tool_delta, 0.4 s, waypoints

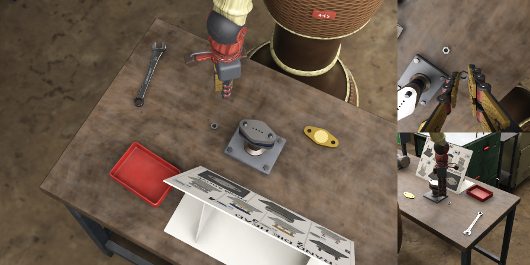R 37 1241 690, 1 100 1, -22 -1 98, 16. Camera 1356, -2 91 42, 100 2 0

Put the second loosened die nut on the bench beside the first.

R500499574501501527490
